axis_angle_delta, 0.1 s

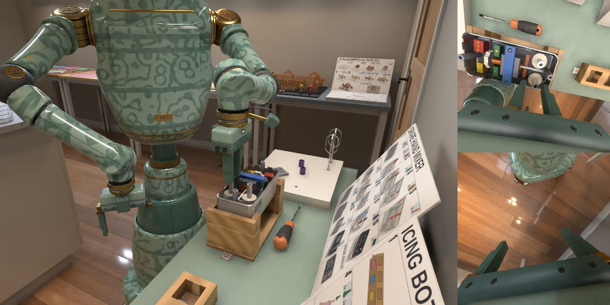R 387 -140 774, 0 0 -100, 0 100 0, 110. L 541 117 978, 0 0 -100, 73 -68 0, 31. Base. Camera 1118 -67 1283, -88 27 -38, 29 96 0

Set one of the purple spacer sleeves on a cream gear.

right position: 0.0 0.0 0.0
left position: -1.8 2.7 1.5; rotation: 0.15 0.70 0.70 0.1
base: 0.0 0.0 0.0
